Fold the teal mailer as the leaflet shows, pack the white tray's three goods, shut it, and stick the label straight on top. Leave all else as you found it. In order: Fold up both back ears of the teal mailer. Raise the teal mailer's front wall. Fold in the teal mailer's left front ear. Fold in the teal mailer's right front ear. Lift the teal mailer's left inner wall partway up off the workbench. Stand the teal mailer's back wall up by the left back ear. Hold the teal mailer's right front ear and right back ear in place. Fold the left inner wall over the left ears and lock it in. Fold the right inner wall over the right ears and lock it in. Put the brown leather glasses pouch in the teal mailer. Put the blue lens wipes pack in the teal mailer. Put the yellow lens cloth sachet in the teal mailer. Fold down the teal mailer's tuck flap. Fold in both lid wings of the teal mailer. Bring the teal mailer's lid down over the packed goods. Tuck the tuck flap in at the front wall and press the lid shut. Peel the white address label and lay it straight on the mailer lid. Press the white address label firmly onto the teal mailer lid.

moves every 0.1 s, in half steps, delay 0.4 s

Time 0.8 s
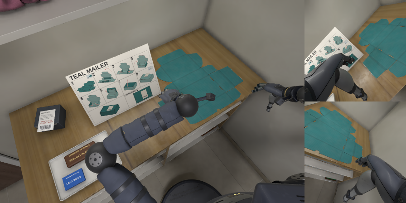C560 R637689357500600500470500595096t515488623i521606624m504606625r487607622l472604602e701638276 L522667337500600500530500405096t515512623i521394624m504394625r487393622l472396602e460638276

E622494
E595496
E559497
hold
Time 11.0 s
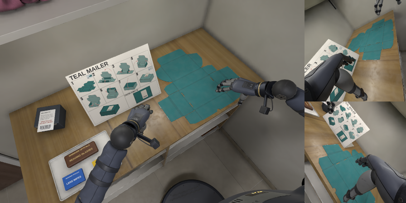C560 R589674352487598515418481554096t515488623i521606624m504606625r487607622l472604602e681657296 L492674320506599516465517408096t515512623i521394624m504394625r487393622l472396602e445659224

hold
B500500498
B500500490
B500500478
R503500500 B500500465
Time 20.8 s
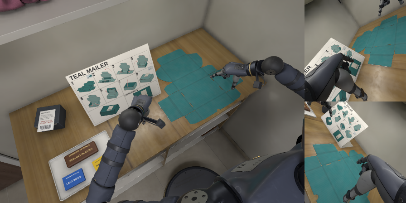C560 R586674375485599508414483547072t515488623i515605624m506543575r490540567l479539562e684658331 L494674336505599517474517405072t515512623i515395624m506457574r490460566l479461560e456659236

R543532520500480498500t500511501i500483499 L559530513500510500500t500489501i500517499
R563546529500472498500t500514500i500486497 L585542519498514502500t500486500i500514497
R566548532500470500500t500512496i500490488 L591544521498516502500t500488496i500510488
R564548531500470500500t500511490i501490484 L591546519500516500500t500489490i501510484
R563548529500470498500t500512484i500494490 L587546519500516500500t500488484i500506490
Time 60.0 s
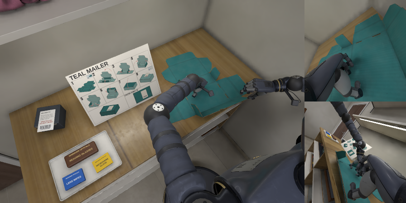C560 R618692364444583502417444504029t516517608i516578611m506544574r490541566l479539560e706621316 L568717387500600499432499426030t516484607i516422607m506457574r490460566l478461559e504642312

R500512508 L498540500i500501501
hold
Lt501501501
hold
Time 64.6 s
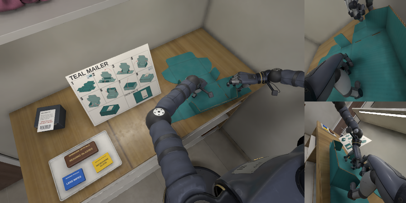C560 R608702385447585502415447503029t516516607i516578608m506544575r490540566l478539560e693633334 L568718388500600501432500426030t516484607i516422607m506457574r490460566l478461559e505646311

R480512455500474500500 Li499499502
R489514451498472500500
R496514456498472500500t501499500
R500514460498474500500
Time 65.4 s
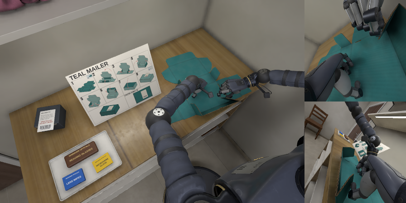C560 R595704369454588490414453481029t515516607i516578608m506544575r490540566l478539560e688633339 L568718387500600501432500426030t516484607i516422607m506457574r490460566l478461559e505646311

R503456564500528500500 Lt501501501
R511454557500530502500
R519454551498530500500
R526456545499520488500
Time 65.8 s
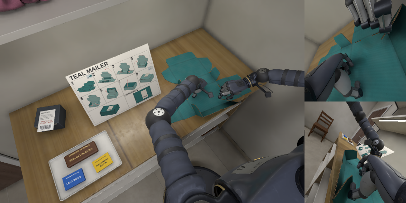C560 R594702369455589488414454478030t516516607i516578608m506544575r490540566l478539560e688633340 L568718387500600501432500426030t516484607i516422607m506457574r490460566l478461559e505646311

R526460537499508480500
R517478525501502484500 Lt500501501
R505496514
hold
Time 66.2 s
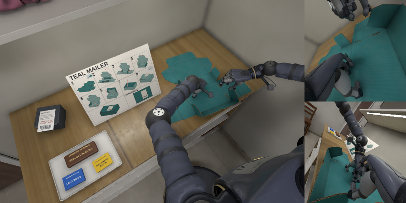C560 R597691380454589498412454497030t516516607i516578608m506544575r490540566l478539560e692628336 L568718387500600501433500426030t516484607i516422607m506457574r490460566l478461559e505646311

hold
R500506508i500501500
Rt514507503i500507502m500500505r500500501
Rt538526501i501530507m498511531r500498515l500499506 Lt499501501
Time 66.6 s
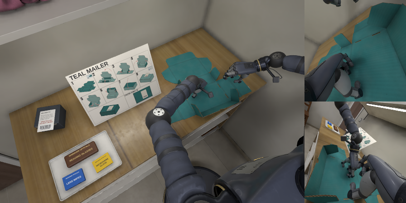C560 R601685384463593501407463500030t516516607i516578608m506544575r490540566l478539560e693624336 L568718387500600500433500426030t516484607i516422608m506457574r490460566l478461559e505646311

Rt551546491i504548501m497554550r497523547l497507529
Rt540562475i509551490m498598529r493574549l487541544
Rt510564466i509536484m500599496r493605515l478576525
Rt488548472i507518488l483572501 Lt499500501
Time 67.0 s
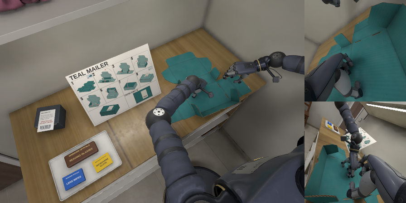C560 R600685384463593501407463499029t523519609i516582609m506543578r490540566l478539560e693624336 L568718388500600500433500426030t516484607i516422608m506457574r490460566l478461559e505646311

Rt484526484i504508493m501518487l492545484
Rt490509496m500505495r500509491l500516487
R502506508498500498500t494502501r500503497l501507493 L498534498
R506504506499498486500t497501501m500503497 L498502498i499498501e490512491
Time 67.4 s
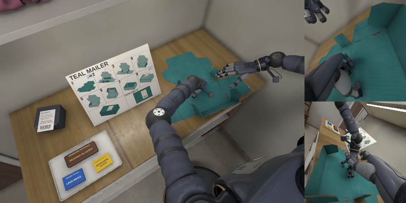C560 R600685384463593501407463499038t572587583i524638602m504642612r483624615l461592605e693624336 L568718387500600500433500426030t515484607i516422608m506457574r490460566l478461559e505646311

R512502505499498474500 L498464500e480496495
R512500499500498466500 L500428500i500500501e474470501
R513496491500498464500 L498406498t501498500i501504499m500500499r500500499l500500499e474450507
R515494491502498466500t501500500 L494412492t501494499i501508498m500500497r500500497l501500497
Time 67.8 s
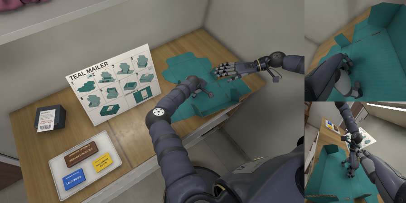C560 R601685384465594500406465499029t557603575i527643597m504653603r483645598l459621587e693624336 L568718387500600500433500426029t515484607i516422608m506457574r490460566l478461559e505646311

R514498495502498466500 L487424489t501492499i501509497
R514502499500498466500e479474519 L475442485502500498500t501502499i500498500m500500501r500500501l500500501
R512506499500498464500 L463458476504502496500m500500503l500500502
R508506496502500464500t498501500 L450476465506502492500i499494501
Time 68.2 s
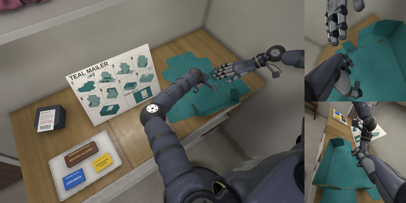C560 R605685384489599500401489498030t556604574i527643597m504653602r483645598l460622585e692620338 L568703387500600500433500426029t515483608i516423608m506457573r490460566l478461559e500641311

R504506492502500466500 L442490461509500490500
R504510492502498468500 L446500463506500492500
R504520494499498472500t501500500 L456504470504500494500e450502461
R500546494499498482500 L461508472504500496500
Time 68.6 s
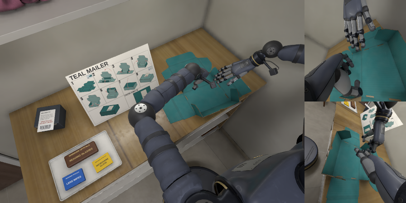C560 R609686384515599501401515497030t558603574i527643597m504653602r483645598l460622585e688615341 L562691383502600502432503427028t516483607i516423608m506457574r490460566l479461559e491634309

R492570492 L461508472504500496500
R485586489t499500500 L459506472504500496500
R479588489t498501500 L459504472504502494500
R484566493 L459506472504502494500
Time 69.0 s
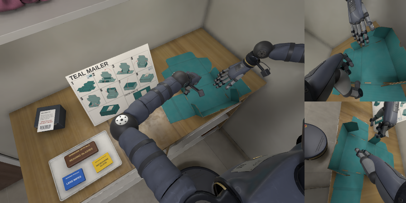C560 R611689383536593502407536496030t557604574i527643597m504653602r483645598l460622585e681611347 L551691376507599508433511427030t516484607i516422608m506457574r490460566l479461559e477635299

R496540498t499500500e490512507 L457508472504500494500
R506528500e498502502 L452510467504500494500
R512526499 L446516463504500496500
R512530495t500501500 L440528463504502496500
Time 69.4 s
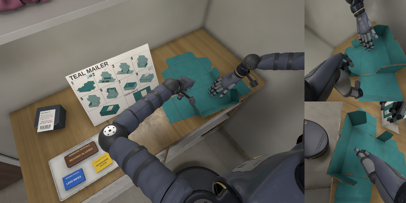C560 R607707380538593501408538495030t557604574i527643597m504653602r483645598l460622585e675617351 L542692370511599511433516428030t516484607i516422608m506457574r490460566l479461559e468637291

R506534494m500496504 L436540465e471506444
R497532490m501496505 L439554473498502502500
R489530487r500497503 L445562479494504506500
R489530485t500499500m502494509r500497503 L449570481490504507500
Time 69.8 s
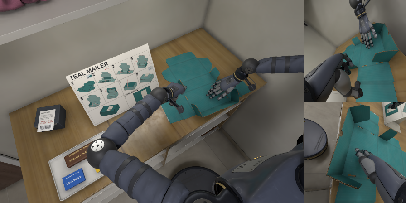C560 R608712380535594502406535496032t556603574i527643597m504657597r483645598l460622585e674619352 L532695362514598515433521428030t516484607i516422608m506457574r490460566l479461559e460639279

R489528485t500499500i500499501m502492511r500497502 L451568483492502508500
R495528488t500500501m503491512r500499501 L468544490
R503526490i500498502 L488516499498502502500
R506524492495498480500i500498503m504490513r501499502
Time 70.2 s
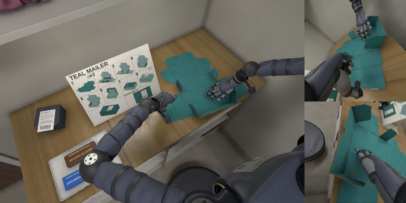C560 R606714379531595503405531497033t556604574i527644596m503660593r482646597l460622585e675620351 L519706356513598513431518430030t516484607i516422608m506457574r490460566l479461559e456641270

Rm505489514r501498502
Rm505488515
Ri501497503m505487516
R508524494i501497504m505485517r501497503
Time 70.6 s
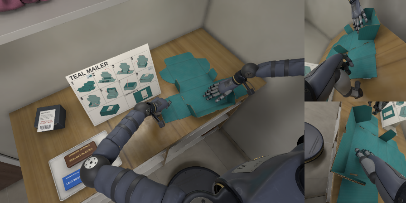C560 R604714378529596503404529498034t556604575i526645595m502660593r482646596l460622585e675621351 L514714353510599510430514430030t516484607i516422608m506457574r490460566l479461559e456644267

Rm506484518 L500502506
Rm506483519r501497503
Ri500495505m506481520 L498502506
Ri500494505m506480521
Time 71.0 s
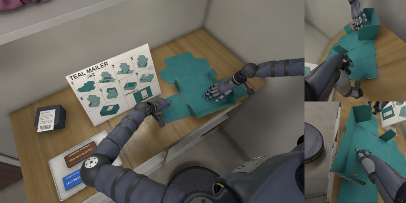C560 R604714378529596503404529498033t555604575i526644596m502660593r482646596l460622585e675621351 L514714353510599510430514430030t516484607i516422608m506457574r490460566l479461559e456644267

Ri500495504m506479521r500499502
Ri500499501m506479521
Rm506478522 L499502510
Rm506477522 L497502524500504500500
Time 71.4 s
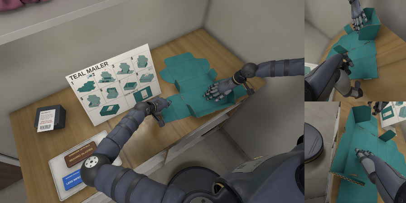C560 R604714378528596503404528498032t555604575i527643598m503659595r483644598l460622585e675621351 L514714354510599510430514430030t516484607i516422608m506457574r490460566l479461559e456644268

Ri500499500m506476523 L496502528500506500500
Ri500500499m506474524r499500500
Rm506473524
Rm506472525
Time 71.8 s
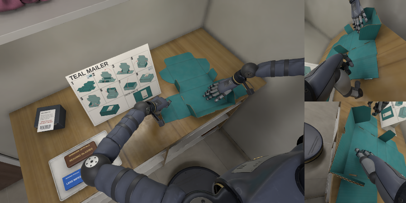C560 R603714378528596504404528498031t555604575i527642598m503658596r483644599l460622585e675621351 L513714355510599510429514430030t516484607i516422608m506457574r490460566l479461559e456644268

Rm506472525r499501499
Rm506471525 L500508504
Rr500501499 L502522504
Ri500501500m506470525 L502526504
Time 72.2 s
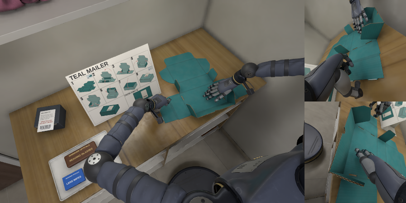C560 R603714378528596504404528498031t555604575i527642597m504657597r483644599l460622585e675621351 L513714357510599510428514432030t516484607i516422608m506457574r490460566l479461559e458645270

L502520504
L506514506
L512508509
L516508509e505496514
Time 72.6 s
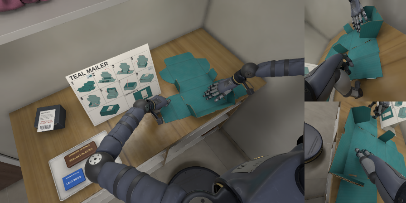C560 R603714378528596504404528498031t555604575i527642597m504657597r482645598l460622585e675621351 L513716357510599509428514432030t516484607i516422608m506457574r490460566l479461559e458647270

Rm507471524 L516508509
L514502507502502496500
L512492505507502490500
L510484505511500485500
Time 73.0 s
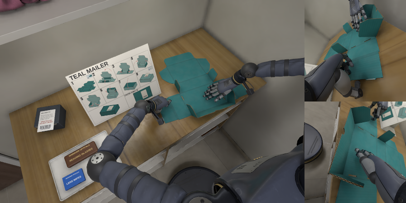C560 R603714378528596504404528498031t555604575i527643597m504656598r482645598l460622585e675621351 L514718358510599510428514432030t516484607i516422608m506457574r490460566l479461559e459648272

L510476505515500483500t501498499
L512472505517500483500t502497499
L514470507517500481500
Rm505472523 L516470507515500483500t502496498
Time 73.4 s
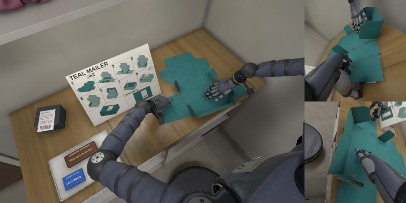C560 R603714378528596504404528498031t555604575i527643597m505656599r482645598l460622585e675621351 L516717359514598513428519433032t515486608i516422608m506457574r490460566l479461559e459648272

Rm505472523 L520470509511500487500t502496498
L523470511509500488500t502496498
L527472511
L529476514502500494500
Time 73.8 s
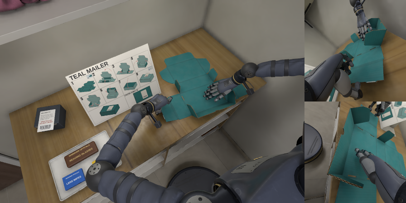C560 R603713378528596504404528498030t555604575i527643597m505655600r482645598l460622585e675621351 L517710359526594524431535436032t515486608i516422608m506457574r490460566l479461559e458652265

Rm505473522 L531480516504500494500
L512494507t501500500
L474516493e497508480
Rm505473523 L451534485t500502501e496516464
